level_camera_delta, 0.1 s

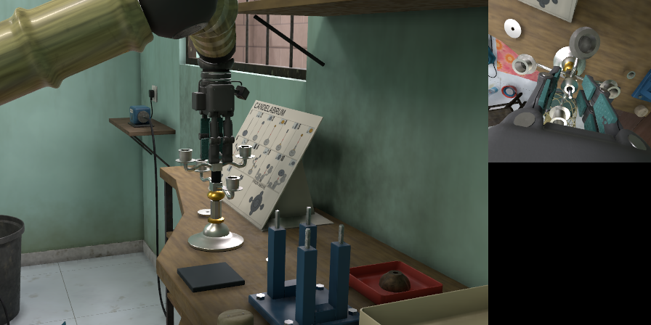R -57 236 1269, 1 100 0, 40 0 -92, 40. Camera 1259, 0 20 98, 100 -1 0

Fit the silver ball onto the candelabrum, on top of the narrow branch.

R500500500500500500504
